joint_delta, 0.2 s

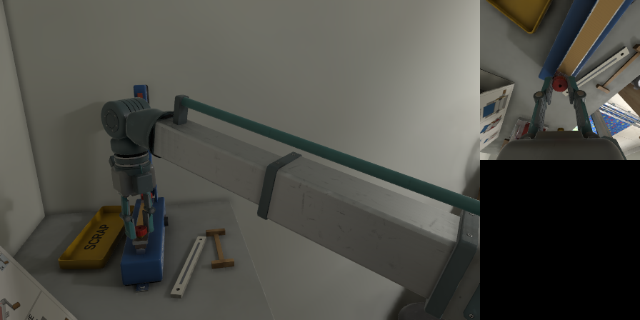R joints 45 101 200 199 0 -101 14, 650 -593 113, 0 0 -100, -85 -52 0, 26. Torso joints 485. Base. Camera 556 68 458, -17 -94 -30, -98 18 -1

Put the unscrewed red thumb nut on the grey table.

R501501500500503495168489 B500500500
